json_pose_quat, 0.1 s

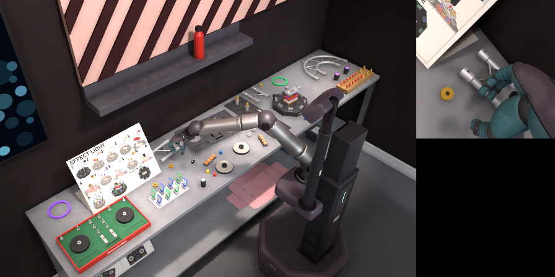R 610 441 90, 1 -1 -100, 94 34 0, 37, tips 15 21 124, 24 73 125, 6 72 125, -10 41 66, -21 39 60. Base. Camera -693 1327 1588, 57 -48 -67, -65 -76 -1
{"arm": {"position": [0.610, 0.441, 0.090], "rotation": [0.006, 0.574, 0.819, -0.002], "gripper": 0.037, "thumb": [0.015, 0.021, 0.124], "index": [0.024, 0.073, 0.125], "middle": [0.006, 0.072, 0.125], "ring": [-0.010, 0.041, 0.066], "little": [-0.021, 0.039, 0.060]}, "base": [0.000, 0.000, 0.000]}

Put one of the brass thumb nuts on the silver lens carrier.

{"arm": {"position": [0.613, 0.491, 0.067], "rotation": [0.004, 0.565, 0.825, 0.004], "thumb": [0.015, 0.020, 0.125], "middle": [0.006, 0.073, 0.125]}}
